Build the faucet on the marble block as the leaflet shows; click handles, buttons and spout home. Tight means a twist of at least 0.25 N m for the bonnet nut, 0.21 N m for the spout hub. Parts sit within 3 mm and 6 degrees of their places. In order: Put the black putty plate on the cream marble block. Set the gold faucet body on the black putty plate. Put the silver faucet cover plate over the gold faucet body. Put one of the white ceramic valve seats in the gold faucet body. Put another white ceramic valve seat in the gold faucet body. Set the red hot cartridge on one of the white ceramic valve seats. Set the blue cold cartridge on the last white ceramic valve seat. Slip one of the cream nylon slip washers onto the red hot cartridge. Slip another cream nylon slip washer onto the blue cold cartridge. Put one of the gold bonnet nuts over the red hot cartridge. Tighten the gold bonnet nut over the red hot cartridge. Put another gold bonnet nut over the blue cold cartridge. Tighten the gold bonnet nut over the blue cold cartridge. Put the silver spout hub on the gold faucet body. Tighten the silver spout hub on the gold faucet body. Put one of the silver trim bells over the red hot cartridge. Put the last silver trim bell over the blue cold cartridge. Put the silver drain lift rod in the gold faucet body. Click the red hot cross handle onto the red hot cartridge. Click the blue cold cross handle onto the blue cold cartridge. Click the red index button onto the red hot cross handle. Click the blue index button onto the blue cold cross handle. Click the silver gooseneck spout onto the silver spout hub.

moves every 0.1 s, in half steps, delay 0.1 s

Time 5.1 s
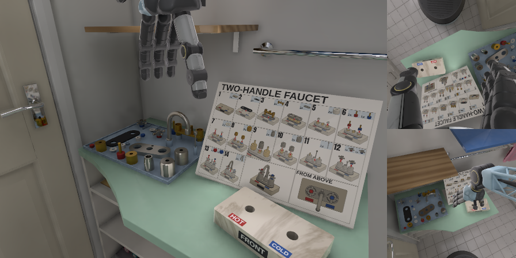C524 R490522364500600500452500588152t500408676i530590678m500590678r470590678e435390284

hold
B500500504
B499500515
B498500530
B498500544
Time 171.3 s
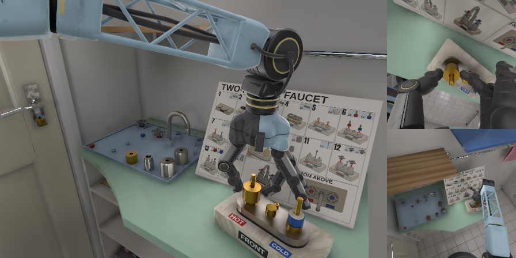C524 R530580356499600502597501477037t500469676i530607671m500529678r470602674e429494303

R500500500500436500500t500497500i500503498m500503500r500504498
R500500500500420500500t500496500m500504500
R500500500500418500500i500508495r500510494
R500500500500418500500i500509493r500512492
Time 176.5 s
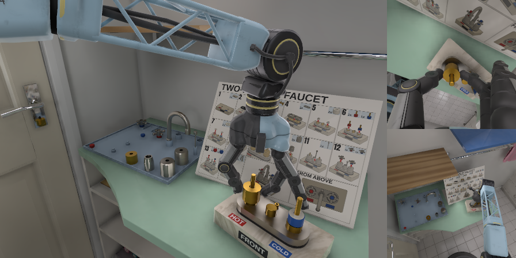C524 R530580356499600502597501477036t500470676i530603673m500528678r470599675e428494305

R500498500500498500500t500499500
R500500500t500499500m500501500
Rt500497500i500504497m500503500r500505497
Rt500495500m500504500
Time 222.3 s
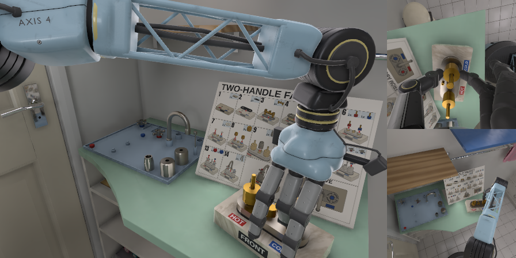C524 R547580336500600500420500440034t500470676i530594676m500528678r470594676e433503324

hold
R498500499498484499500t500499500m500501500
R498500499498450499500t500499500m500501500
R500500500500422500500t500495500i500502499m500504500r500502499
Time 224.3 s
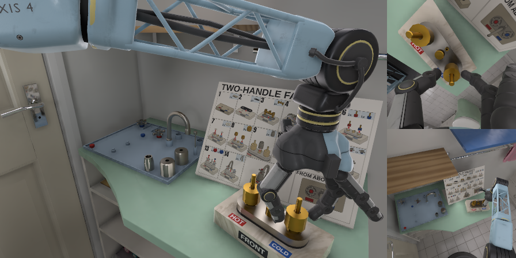C524 R547580336500600501599500513046t500464676i530622659m500533678r470624657e437497304

R500500500500416500500
R501500498500416500500
R500500500500416500500
R500500500500416500500
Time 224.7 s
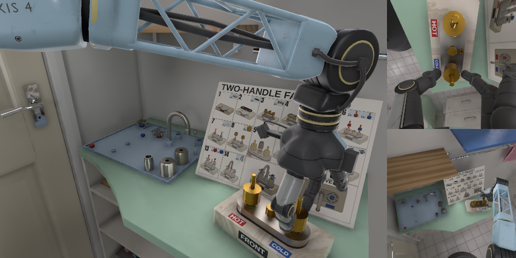C524 R547580336500600501565500576046t500464676i530622659m500533678r470624657e439497300

R500500500498414499500t500504500i500502498m500496500e504500495
R500500500498414499500t500506500m500495500
R499500502500426500500m500495500
R501500498499460502500t500502499m500497499
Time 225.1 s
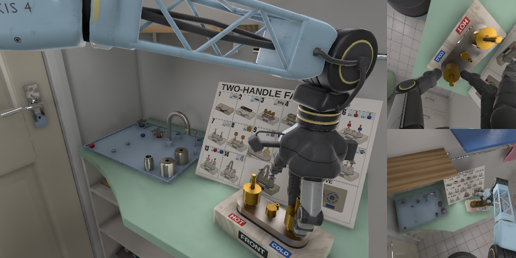C524 R547580337500600500506500600039t500467676i530621660m500529678r470624657e440496298

Rt500505498i500501499m500492498r500498501
R500500500500500500500t500508498i500497502m500487497r500494505
Rt500509498i500494505m500487496r500493506
Ri500493505m500487496r500492506
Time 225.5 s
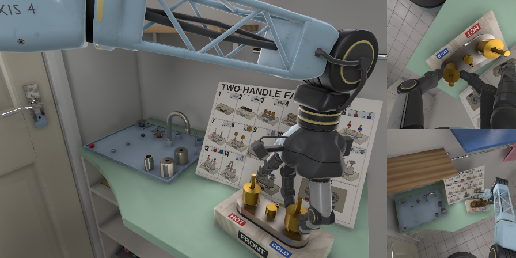C524 R547580336499600500495500600034t500470675i530617664m500527678r470621660e440497298

Ri500495504r500492506
Ri500496503r500492506
Ri500494504r500492505
R500498500500512500500i500497502r500492505
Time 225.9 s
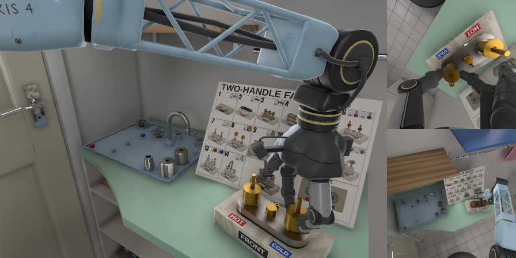C524 R547580336499600500496500600033t500471675i530611668m500527678r470612667e440497298

R500498500500544500500r500492505
R500500500500572500500i500499501r500492505
R500500500500584500500
R500498500500586500500
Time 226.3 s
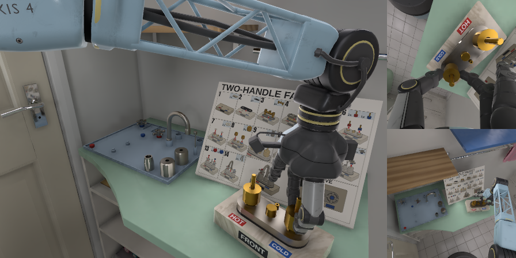C524 R547580336499600500533500594033t500471675i530607671m500527678r470601674e439497300

R500498500500586500500i500501499r500499500
R500498500500586500500
R500498500500586500500i500501499
R498498499500584500500i500497502r500498501
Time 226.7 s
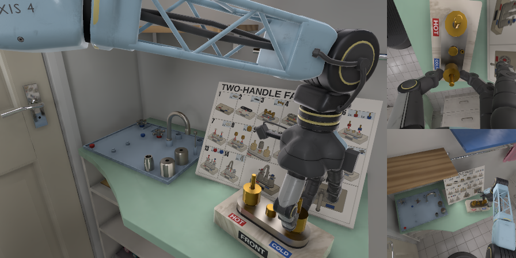C524 R547580336499600501584500554033t500470676i530607670m500527678r470599675e438497303

R498498499500584500500
R500498500500586500500
R500498500500586500500
R498498499500584500500i500500499r500498500
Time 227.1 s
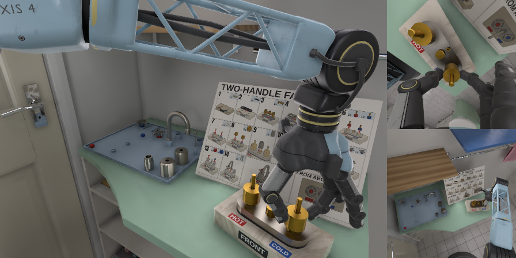C524 R547580336500600501600500492033t500470676i530604672m500527678r470597676e437497306

R498498499500584500500
R500498500500586500500i500499500r500498500
R500498500500586500500i500495503
R498498499500584500500i500493503m500487496e492504525
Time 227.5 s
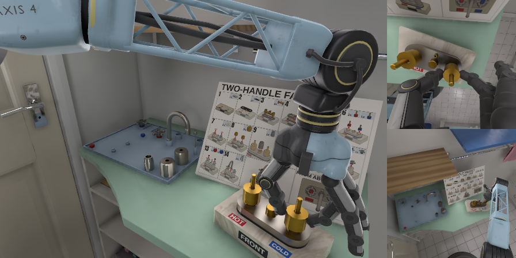C524 R547580336500600501575500434033t500471676i530603672m500527678r470594676e436498309

R498498499500584500500
R500498500500586500500
R500498500500586500500i500497501
R500498500500586500500
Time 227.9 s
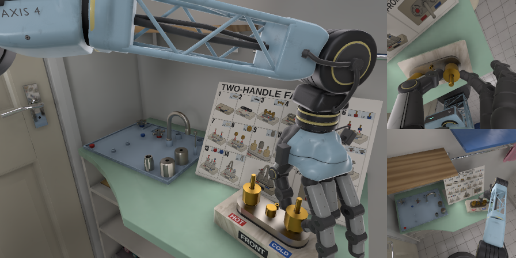C524 R547580336500600501519501402033t500470676i530596675m500527678r470594676e434499315

R498498499500586500500
R500498500500586500500
R500496500498588499500
R500498500498590499500
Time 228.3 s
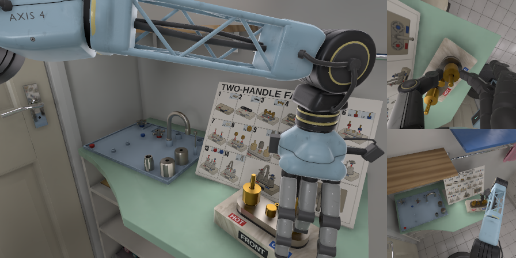C524 R547580336500600500455500411033t500470676i530594676m500527678r470594676e433501320

R498498499500580500500t500505499m500491498
R500498500500548500500t500502500m500497500
R500498500500516500500t500499500m500501500
hold
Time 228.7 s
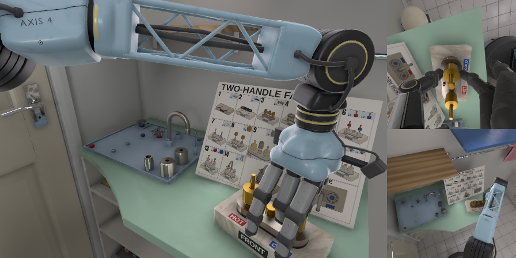C524 R547580336500600499419500441035t500470676i530594676m500528678r470594676e433503324

R501498498500490500500m500500499
R500498500500458500500t500499500m500501500
R498500499500426500500t500497500i500502499m500503500r500502499
R499500497500412500500t500496500m500504500
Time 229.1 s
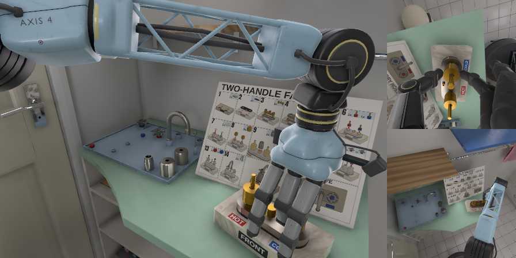C524 R547580336500600500433500425038t500468676i530594676m500529678r470594676e433501321

R500500500500410500500t500496500
R500500500500412500500t500498500i500510495r500510495
R500500500500414500500i500519489r500515492
R500500500500414500500i500520488r500521488
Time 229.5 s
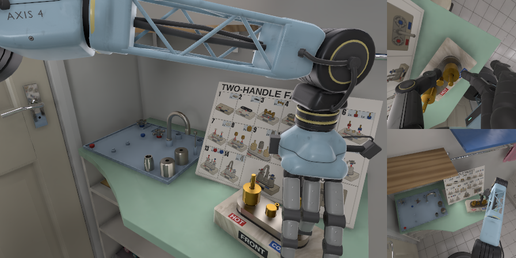C524 R547580336501600500495500400045t500464676i530601673m500533678r470601673e434499315

R500500500500414500500i500517488r500517489
R500500500500414500500r500513491
R500500500500416500500i500507495r500507494
R500498500500416500500i500504497r500504496
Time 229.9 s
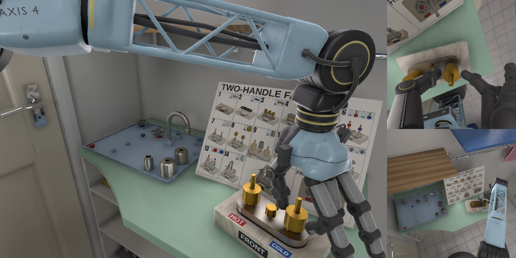C524 R547580336501600500550500414045t500464676i530620660m500533678r470620661e435498311

R500500500499416502500r500502498
R500500500499416502500i500501499r500505496
R500502500500414500500r500505496
R500500500500414500500r500503497
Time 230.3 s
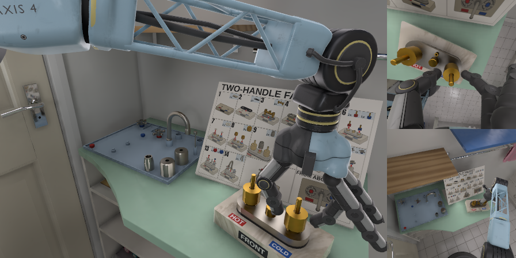C524 R547580337500600500595500469045t500464676i530624657m500533678r470623658e437497306

R499498497500416500500e503498491
R501500498500416500500r500501499
R500500500500414500500r500503497
R500500500499414502500
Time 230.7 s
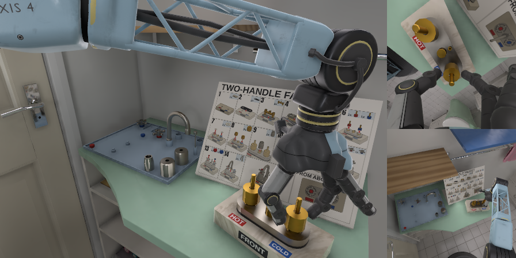C524 R547580336500600500594500533045t500464676i530625657m500533678r470623659e438497303

R500498500499416502500r500503497
R500500500500416500500
R500500500500416500500
R500500500500416500500t500504500m500497500r500502498
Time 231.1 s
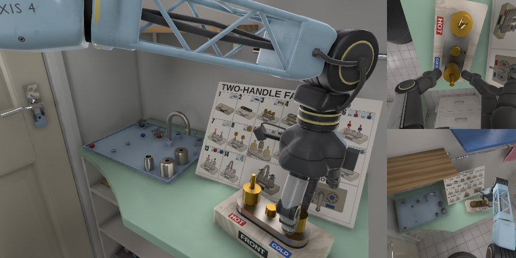C524 R547580336499600500561500579045t500464676i530625657m500533678r470622659e439497301

R501500498500414500500t500506500m500495500
R500500500500420500500
R500500500500452500500t500502500m500498500
Rt500503499i500497502m500494499r500502498
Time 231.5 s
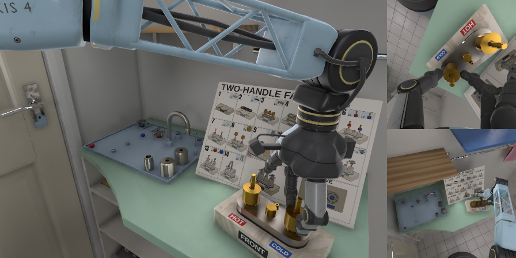C524 R547580336500600500502500600038t500469676i530625657m500530678r470622660e440496298

Rt500506498i500493506m500490497r500498502
Rt500508497i500493506m500487496r500494505
Ri500492506r500492506
Rt500509498i500492506m500487497r500491506
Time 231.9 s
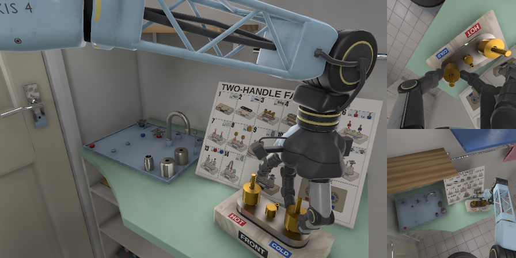C524 R547580336500600500496500600034t500471675i530618662m500528678r470618663e440496297

Rt500508498i500492506r500493505
Ri500492505r500492505
R500500500500506500500i500492505m500487496r500492505
R500500500500536500500i500492505
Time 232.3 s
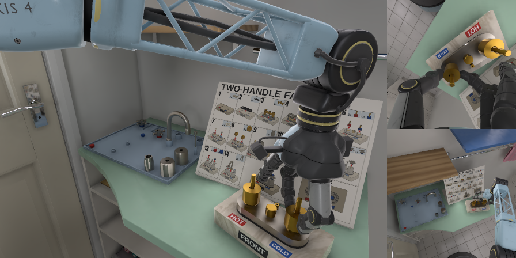C524 R547580336500600500496500600034t500471675i530608669m500528678r470607670e440496297

R500500500500568500500i500492505r500495503
R500500500500584500500i500492504r500496502
R500498500500586500500
R500498500500586500500
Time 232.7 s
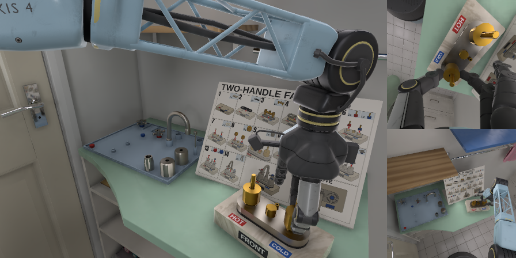C524 R547580336500600500545500589034t500471675i530598675m500528678r470601674e439497300

R500500500500586500500i500497501r500498501
R500500500500586500500
R500498500500584500500
R500498500500584500500
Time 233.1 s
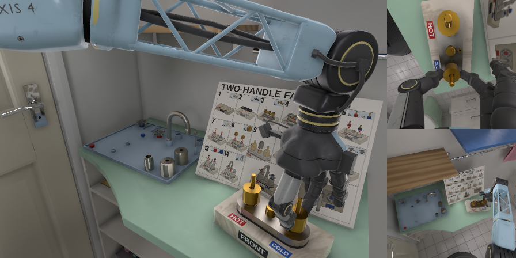C524 R547580336500600500586500550034t500471675i530595676m500528678r470599675e439497302

R500498500500586500500
R500498500500586500500
R500498500501584498500
R500498500501584498500e489502522
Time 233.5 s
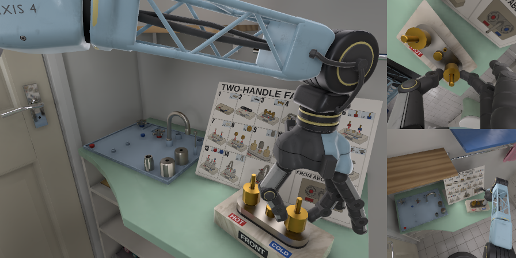C524 R547580336500600500598500480034t500471676i530595676m500528678r470598675e437497306

R498498499500586500500
R500498500500586500500
R500498500500586500500
R500498500500584500500
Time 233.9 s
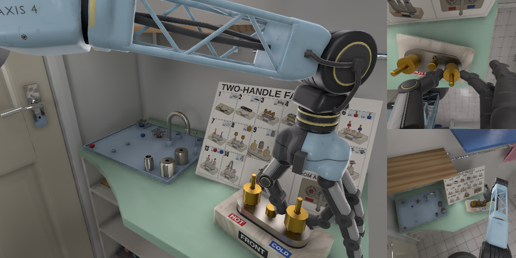C524 R547580336500600501572500430034t500471676i530595676m500528678r470598675e436498310

R500498500500584500500
R500498500500586500500
R500498500500586500500
R500498500500586500500
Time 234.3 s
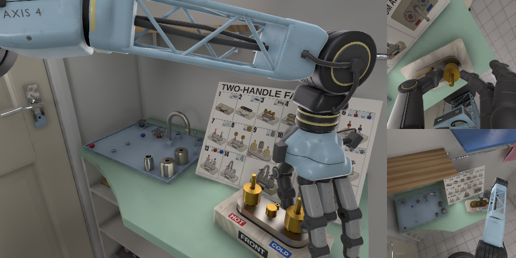C524 R547580336500600500506500400034t500471676i530595676m500528678r470598675e434500315

R500498500500586500500
R498498499500588500500
R498498499498590499500
R500498500498586499500t500507498m500490497r500499500
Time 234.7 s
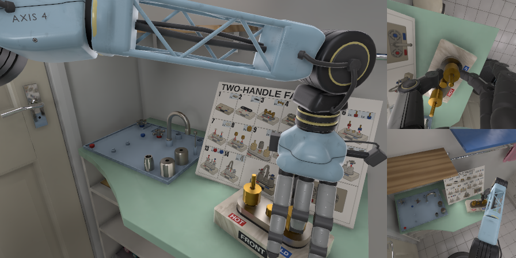C524 R547581336500600500443500418034t500471676i530595676m500528678r470598675e433502321

R500498500500554500500t500503499m500496499
R498498499500520500500t500499500m500501500r500501500
Rr500501500
R500498500500494500500m500501500
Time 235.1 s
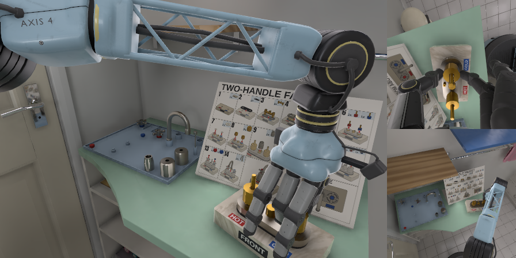C524 R547580336500600500419500441036t500469676i530595676m500529678r470599675e433503324

R501498498500464500500t500499500m500501500
R500500500500430500500t500498500m500503500
R500500500500414500500t500496500m500504500
R500500500500410500500m500503500
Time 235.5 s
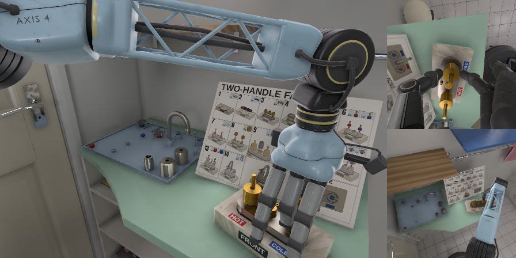C524 R547580336500600500445500417040t500468676i530595676m500531678r470599675e433501319

R498500499500412500500i500512494r500511494
R498500499500414500500i500520489r500518488
R500500500500414500500i500520488r500517488
R501498498500414500500i500516489r500514489
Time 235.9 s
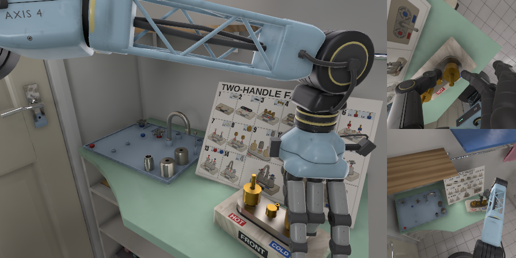C524 R547580336501600500500500400045t500465676i530605671m500533678r470608670e434499315

R500500500500416500500i500511491r500510492
R500500500500416500500i500508494r500507494
R500500500500414500500
R500500500499414502500
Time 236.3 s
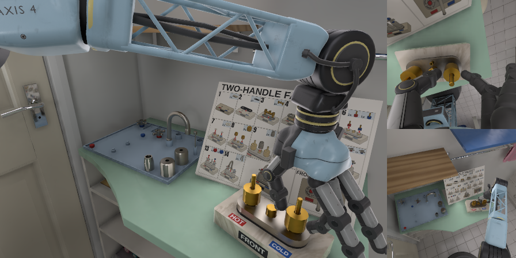C524 R547580336501600500567500426045t500465676i530623658m500533678r470623658e436498309

R500500500499416502500i500501499r500501499
R500500500500416500500
R500500500500416500500
R500500500500416500500e505500491
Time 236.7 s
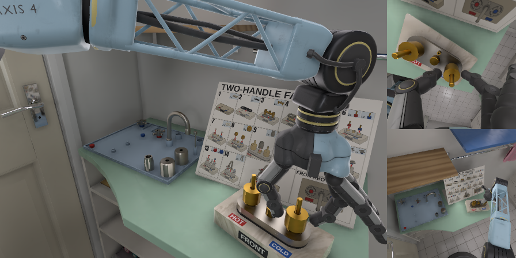C524 R547580336500600500598500482045t500465676i530624657m500533678r470624657e437497305

R501500498500414500500
R498498499500414500500
R501500498500416500500
R500500500499416502500
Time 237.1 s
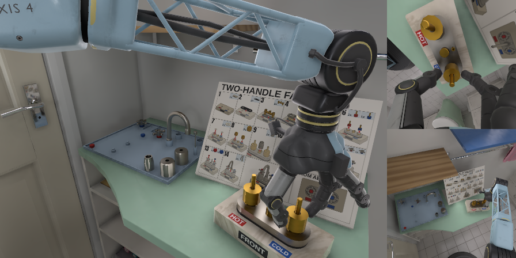C524 R547580336500600500589500546045t500465676i530625657m500533678r470624657e438497302

R500500500499416502500
R500500500500416500500
R500500500500414500500t500502500m500498500
R500500500500414500500t500505500m500495500
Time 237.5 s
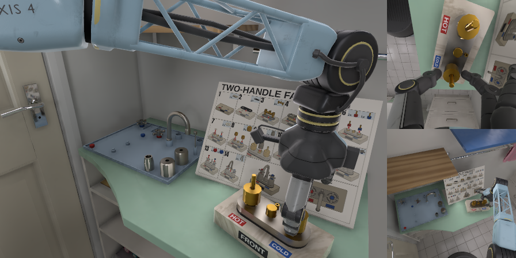C524 R547580336500600500543500590045t500465676i530625657m500533678r470624657e440497299

R500500500500418500500t500505500
R500500500500446500500t500501500m500499500
R500500500500480500500t500504499i500498502m500495499r500498502
Rt500507498i500493506m500489497r500495505
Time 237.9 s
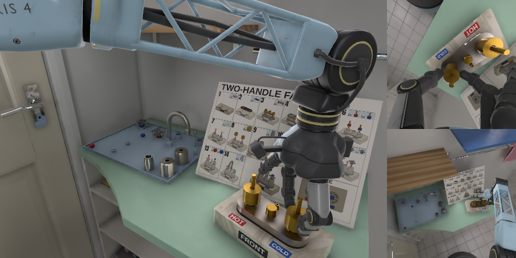C524 R547580336500600500495500600038t500468676i530625657m500530678r470624657e440496297

Rt500509497i500493506m500487496r500493506
Rt500508498i500492506r500492506
Rt500509498i500492506m500487497r500492506
Ri500492506r500492506
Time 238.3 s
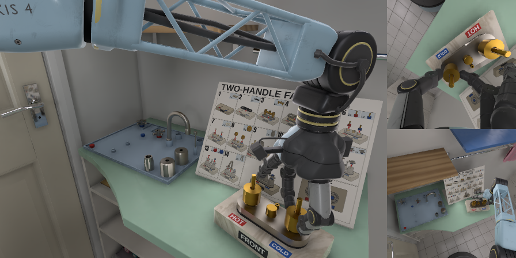C524 R547580336500600500495500600034t500470675i530616664m500527677r470616664e440496297

Ri500492505r500492505
R500500500500502500500i500492505r500492505
R500500500500530500500i500492505r500492505
R500500500500564500500i500492505r500492505
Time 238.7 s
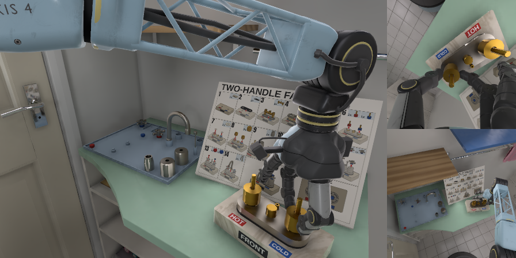C524 R547580336500600500496500600034t500470676i530607670m500527678r470608670e440496297

R500500500500582500500i500493504r500492504
R500500500500586500500
R500500500500586500500r500496502
R500500500500586500500t500508498i500498501r500496502
